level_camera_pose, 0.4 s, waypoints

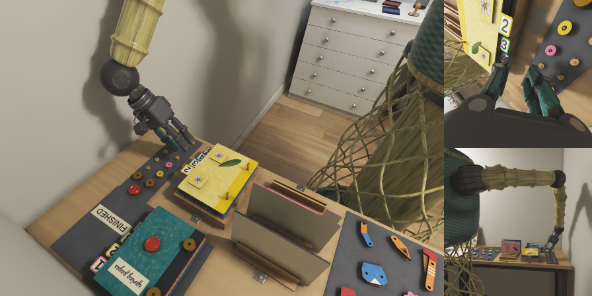R -105 491 489, 54 84 -6, -74 51 43, 34. Base. Camera 1375, 2 72 69, 100 -3 0
R474623372554584494426551543034 B500500500

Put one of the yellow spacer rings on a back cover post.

R465625385508600498415508552034
